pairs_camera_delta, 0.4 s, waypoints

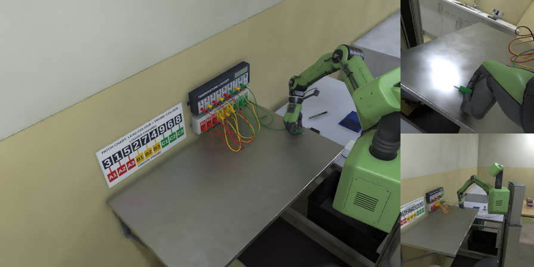R 441 -2 1546, 29 82 49, -64 55 -55, 2, tips 18 34 106, 18 58 107, 7 44 66, -10 41 59. Base. Camera 1030, -8 -76 -65

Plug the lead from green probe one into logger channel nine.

position x=-3 y=-27 z=-23 rotation rx=-3.7 ry=+0.3 rz=+0.9 grip=-2 thumb thumb_x=+1 thumb_y=+11 thumb_z=-5 index index_x=+2 index_y=-12 index_z=-6 middle middle_x=+0 middle_y=+1 middle_z=-3 ring ring_x=+0 ring_y=+2 ring_z=-2 | base forward=+0 left=+0 turn_left=+0.0
